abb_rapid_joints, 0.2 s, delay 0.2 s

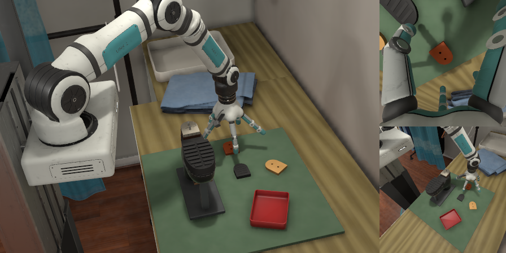R joints -44 73 75 0 32 -53, 492 420 876, 0 0 -100, -12 99 0, 158, tips 0 -86 147, 113 -37 129, 51 71 147, -51 71 147, -112 -37 130. Torso joints 913. Base. Camera 346 -1036 1988, 1 81 -59, 99 -8 -9
MoveAbsJ [-44.1,72.5,74.9,0.3,32.4,-52.8], vmax, fine, tool0;
g_MoveTo 157.5;
Set_thumb [0.0,-85.8,147.1];
Set_index [112.6,-36.6,128.8];
Set_middle [51.0,70.6,146.7];
Set_ring [-51.2,70.8,146.7];
Set_little [-111.8,-36.6,130.2];
Set_torso [913.1];
Set_base [0.0,0.0,0.0];

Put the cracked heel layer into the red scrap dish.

MoveAbsJ [-44.1,65.2,80.0,0.3,34.6,-52.8], vmax, fine, tool0;
g_MoveTo 128.0;
Set_thumb [0.0,-72.7,147.0];
Set_index [112.4,-36.5,128.7];
Set_middle [41.1,56.1,146.8];
Set_ring [-41.6,57.5,146.9];
Set_little [-112.6,-36.9,129.0];
Set_base [-0.2,-0.1,0.0];
